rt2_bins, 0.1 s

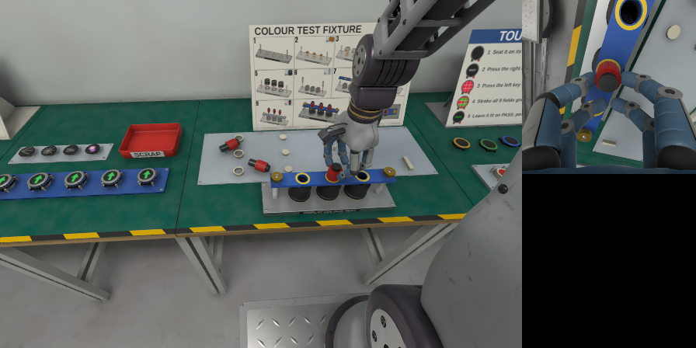R 655 -34 121, 0 -1 -100, 93 36 0, 27, tips 18 -22 147, 18 21 147, -18 10 143, -18 -10 143. Base. Head -4 51. Camera 297 185 546, 63 -4 -78, -7 -100 0

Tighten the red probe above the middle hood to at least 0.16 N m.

0 125 127 128 128 127 85 232 128 127 128 128 129 129 128 129 129 128 126 129 128 128 128 128 128
